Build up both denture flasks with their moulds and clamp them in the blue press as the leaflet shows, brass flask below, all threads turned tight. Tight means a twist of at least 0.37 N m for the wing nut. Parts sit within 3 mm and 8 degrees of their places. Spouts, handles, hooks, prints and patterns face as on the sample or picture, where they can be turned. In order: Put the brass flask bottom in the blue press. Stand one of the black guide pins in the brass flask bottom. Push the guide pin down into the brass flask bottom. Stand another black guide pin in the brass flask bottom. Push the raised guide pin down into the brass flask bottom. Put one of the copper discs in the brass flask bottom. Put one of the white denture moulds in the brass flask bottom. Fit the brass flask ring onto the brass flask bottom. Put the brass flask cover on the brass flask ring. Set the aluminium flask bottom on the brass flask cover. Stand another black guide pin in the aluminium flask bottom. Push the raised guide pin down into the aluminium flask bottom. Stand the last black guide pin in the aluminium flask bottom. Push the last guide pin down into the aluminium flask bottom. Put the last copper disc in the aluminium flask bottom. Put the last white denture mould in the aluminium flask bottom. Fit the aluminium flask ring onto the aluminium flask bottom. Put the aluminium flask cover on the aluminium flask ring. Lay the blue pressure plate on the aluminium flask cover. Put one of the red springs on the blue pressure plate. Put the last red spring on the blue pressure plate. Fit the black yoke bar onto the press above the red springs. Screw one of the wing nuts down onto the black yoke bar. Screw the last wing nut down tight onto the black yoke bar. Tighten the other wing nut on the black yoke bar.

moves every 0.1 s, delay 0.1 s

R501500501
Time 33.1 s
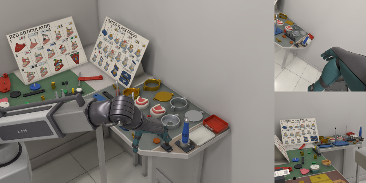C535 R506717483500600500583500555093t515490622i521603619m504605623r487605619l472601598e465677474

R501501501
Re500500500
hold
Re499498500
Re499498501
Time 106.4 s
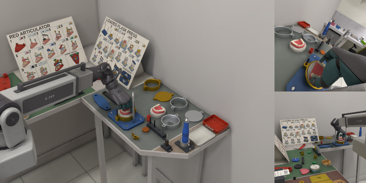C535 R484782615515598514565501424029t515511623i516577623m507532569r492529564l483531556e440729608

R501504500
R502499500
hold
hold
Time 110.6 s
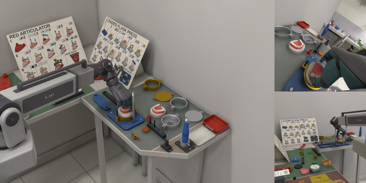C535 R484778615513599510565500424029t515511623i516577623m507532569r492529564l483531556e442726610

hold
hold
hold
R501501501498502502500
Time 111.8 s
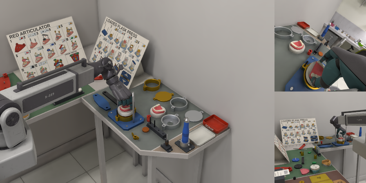C535 R484776615511599509565500424029t515511623i516577623m507532569r492529564l483531556e442725610

R501500500499501501500
hold
R501496500
R501492500
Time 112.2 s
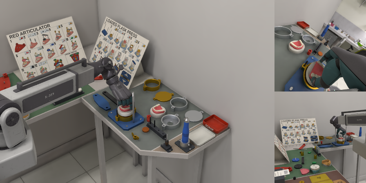C535 R484776615511599509565500424029t515511623i516577623m507532569r492529564l483531556e442725611

R501494500
hold
hold
hold
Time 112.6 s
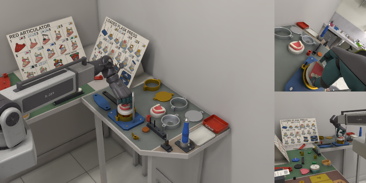C535 R484774615511599508564500423029t515511623i516577623m507532569r492529564l483531556e442723611

R502502499501499499500
R502504499501498498500
R501505498501497498500
R500505499
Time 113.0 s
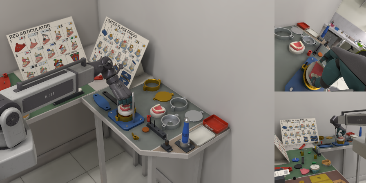C535 R484776615512599510566499425029t515511623i516577623m507532569r492529564l483531556e442724610

R500505499501499499500
R500505499502499499500
R500505499502499498500
R501505499502500498500
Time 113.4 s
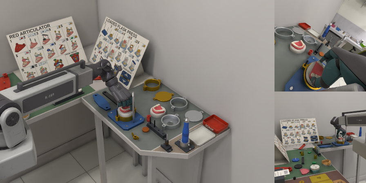C535 R484778614514598512567499426029t515511623i516577623m507532569r492529564l483531556e440726609

R501506499
R501506499501501499500
R501506500502502498500
R502506500502502498500
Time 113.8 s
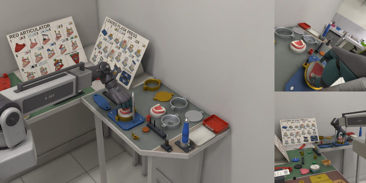C535 R484780614516598513566499425029t515511623i516577623m507532569r492529564l483531556e439728608

R502505500502502498500
R501505500501502499500
R501505499
R501504499
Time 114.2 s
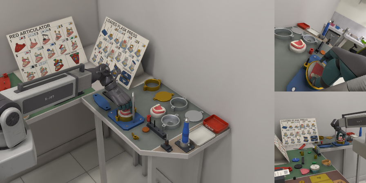C535 R484783615519597515564499423029t515511623i516577623m507532569r492529564l483531556e438731608

hold
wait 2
Rt497495500i499506500
Ri499508500
Ri499509499
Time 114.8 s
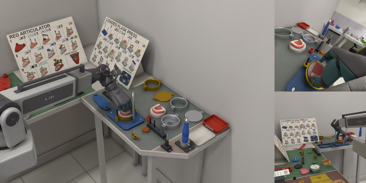C535 R484783615519597515564499423032t515509623i515580623m507532569r492529564l483531556e439731608

Rt498495499i500505499
R501500500t499498499i503503500
Rt500500499i504500500
Rt500502500i504497501
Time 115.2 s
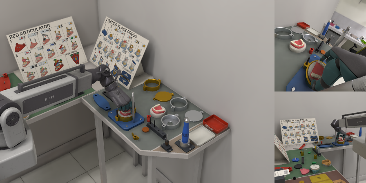C535 R484783615519597515564499423040t512504622i516587623m507532569r492529564l483531556e439731608

Ri503498500
hold
Rt500501500i502503500
Ri501504500
hold
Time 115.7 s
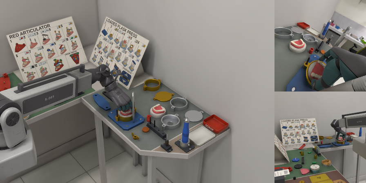C535 R484783615519597515564499423038t512506622i520585623m507532569r492529564l483531556e439731608

R501499500t503498500i495504499m499503513r499501510l500500511
R501490500t503494500i495506498
R501479499t502491500i495508498
R501464499t500490500i498509497m500502507r500501503l500501504
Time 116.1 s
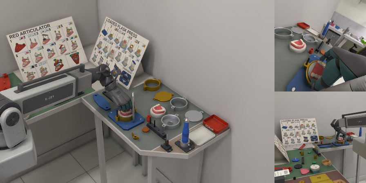C535 R484782615519597515564499423043t515504622i517591622m506534579r491530572l483531563e439730608

R501454500t500489500i500509497m500501505r500501503
R501447500t500492500i500507498m500501504r500501503l500501502
R501444500t500492500l500501502
R500444500t501493499l500501504
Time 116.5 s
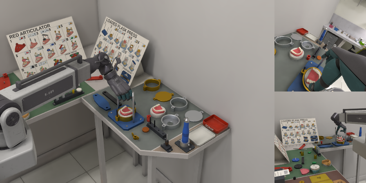C535 R484764615519597515564499423060t515494623i516602619m506536586r491531577l482532567e438715607

R501446501
R504457506500495500500t501495498l500500502
R507473511499490501500t500499499
R510491516498485501500t500502500
